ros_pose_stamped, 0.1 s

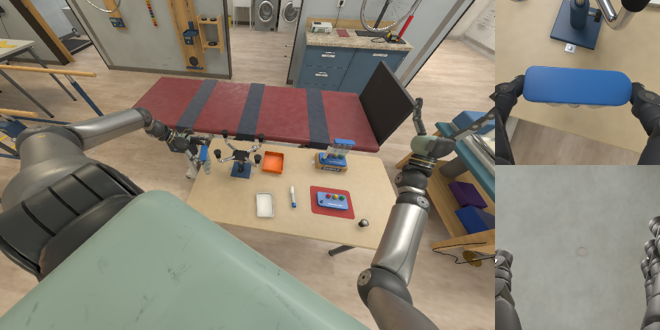R 773 -236 1309, 63 10 77, 26 91 -33, 126, tips 0 -75 145, 23 74 147, 0 74 147, -23 74 147. L 459 528 950, 40 -57 -72, -82 -58 0, 95, tips 0 58 146, 23 -83 143, 0 -54 148, -23 -81 144. Base. Head 32 53. Camera 116 42 1591, 50 31 -81, 53 -85 0
right_pose: {position: {x: 0.7730, y: -0.2358, z: 1.3088}, orientation: {x: -0.118, y: 0.316, z: -0.179, w: 0.924}}
right_gripper: {position: 0.1261}
right_thumb: {thumb_x: 0.0000, thumb_y: -0.0754, thumb_z: 0.1451}
right_index: {index_x: 0.0230, index_y: 0.0737, index_z: 0.1467}
right_middle: {middle_x: 0.0000, middle_y: 0.0737, middle_z: 0.1467}
right_ring: {ring_x: -0.0230, ring_y: 0.0737, ring_z: 0.1467}
left_pose: {position: {x: 0.4587, y: 0.5276, z: 0.9505}, orientation: {x: 0.823, y: -0.427, z: 0.334, w: 0.173}}
left_gripper: {position: 0.0946}
left_thumb: {thumb_x: 0.0000, thumb_y: 0.0579, thumb_z: 0.1457}
left_index: {index_x: 0.0230, index_y: -0.0831, index_z: 0.1431}
left_middle: {middle_x: 0.0000, middle_y: -0.0544, middle_z: 0.1484}
left_ring: {ring_x: -0.0230, ring_y: -0.0815, ring_z: 0.1439}
base: {forward: 0.0000, left: 0.0000, turn_left: 0.000}
head: {pan: 0.559, tilt: 0.933}

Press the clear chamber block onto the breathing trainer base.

right_pose: {position: {x: 0.7739, y: -0.2359, z: 1.3083}, orientation: {x: -0.118, y: 0.316, z: -0.180, w: 0.924}}
right_thumb: {thumb_x: 0.0000, thumb_y: -0.0753, thumb_z: 0.1451}
right_index: {index_x: 0.0230, index_y: 0.0736, index_z: 0.1468}
right_middle: {middle_x: 0.0000, middle_y: 0.0736, middle_z: 0.1468}
right_ring: {ring_x: -0.0230, ring_y: 0.0736, ring_z: 0.1468}
left_pose: {position: {x: 0.4439, y: 0.5205, z: 0.9526}, orientation: {x: 0.822, y: -0.426, z: 0.336, w: 0.174}}
left_gripper: {position: 0.0798}
left_thumb: {thumb_x: 0.0000, thumb_y: 0.0175, thumb_z: 0.1418}
left_index: {index_x: 0.0230, index_y: -0.0813, index_z: 0.1440}
left_middle: {middle_x: 0.0000, middle_y: 0.0044, middle_z: 0.1329}
left_ring: {ring_x: -0.0230, ring_y: -0.0795, ring_z: 0.1439}
base: {forward: 0.0001, left: -0.0002, turn_left: 0.000}
head: {pan: 0.558, tilt: 0.933}
